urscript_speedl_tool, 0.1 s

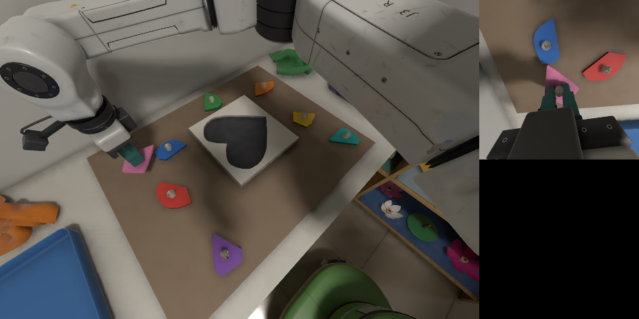R -246 355 214, 0 100 1, 71 1 -70, 17. Base. Head -40 60. Camera 437, 0 87 50, 100 0 0

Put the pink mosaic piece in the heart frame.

speedl(in_tool([0.208, 0.107, -0.007, 0.04, -0.02, -1.13]), a=5)
rq_move(254)
set_base([0.000, 0.000, 0.00])
set_head([0.00, 0.00])
